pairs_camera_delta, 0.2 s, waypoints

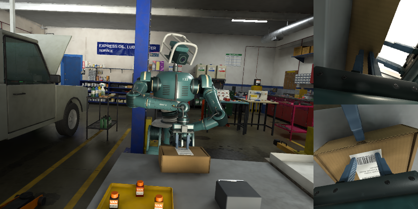R 136 224 1120, -4 100 -2, 100 4 8, 46. L 128 256 1178, 6 37 -93, 7 -93 -36, 12. Base. Camera 1243, 5 -99 -12

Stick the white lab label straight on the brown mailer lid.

R: position x=-1 y=+5 z=+5 rotation rx=+1.0 ry=+0.0 rz=+0.2 | L: position x=+0 y=+0 z=-3 rotation rx=+0.0 ry=-0.1 rz=+0.0 grip=+1
